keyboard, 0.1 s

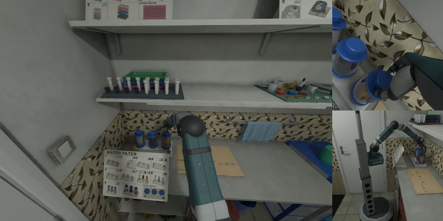R 1 645 727, 0 100 0, -18 0 98, 32, tips 17 15 125, 14 78 126, 6 45 69. Base. Camera 847, 0 50 86, 100 0 0

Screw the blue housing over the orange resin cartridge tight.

> z3 thumb -7 1 0 index 7 -1 0
